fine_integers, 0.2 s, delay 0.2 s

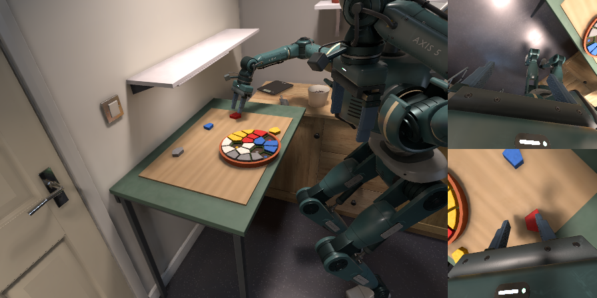R 458 -395 67, 35 16 -92, 40 -91 0, 53. L 284 306 347, 0 0 -100, 0 -100 0, 110. Base. Camera 539 776 626, 0 -83 -55, -99 6 -10
45819,-39539,6665,-29362,-6177,-5833,5299,28372,30591,34722,31410,-2,5,11000,0,0,0

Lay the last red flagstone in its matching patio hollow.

46202,-41847,6513,-29477,-6481,-5322,5299,28372,30621,34733,31412,-3,2,11000,7,27,1
